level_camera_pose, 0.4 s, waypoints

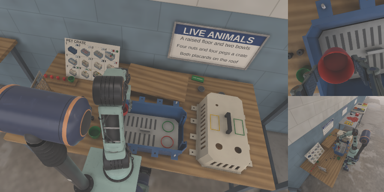R -80 979 613, -2 100 -5, 100 1 -6, 75. Base. Camera 1192, 4 81 58, 100 -5 0
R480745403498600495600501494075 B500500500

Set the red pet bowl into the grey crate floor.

R509753391494600496587503451072
